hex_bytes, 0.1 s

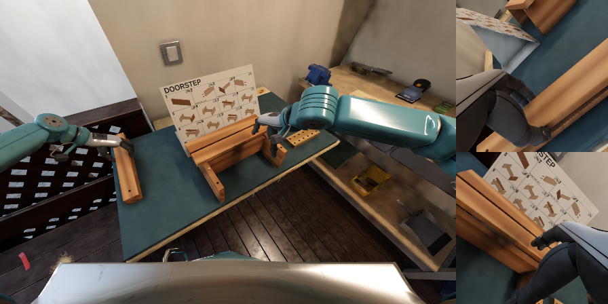R 120 381 348, 0 100 1, -42 0 91, 96, tips 15 -12 123, 21 102 126, 4 106 126. L -442 509 380, -1 100 1, -87 -1 -50, 46, tips 15 -16 124, 21 -77 125, 4 -77 125. Base. Head 0 52. Camera 582, 0 78 62, 100 0 0

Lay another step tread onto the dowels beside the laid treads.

8008008008008008000008008008008008008008008008007FC802716800800800AC6800800800800800800800800800800800800800800
